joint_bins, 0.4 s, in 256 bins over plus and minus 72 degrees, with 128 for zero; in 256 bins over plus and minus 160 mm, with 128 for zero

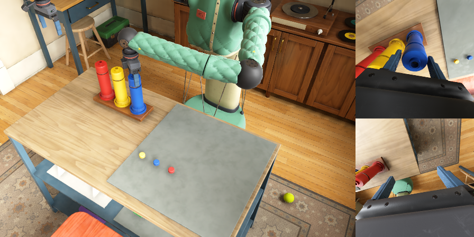R joints 115 61 -103 90 -78 99 -151, 780 -496 327, 0 0 -100, 0 -100 0, 110. L joints 89 27 -80 100 92 -99 -137, 734 -12 210, 0 0 -100, 51 86 0, 66. Torso joints 565. Base. Camera 1510 827 1080, -56 -43 -71, -60 80 -1

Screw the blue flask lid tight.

128 128 127 128 128 127 128 255 129 128 126 128 128 129 212 153 130 128 128 128
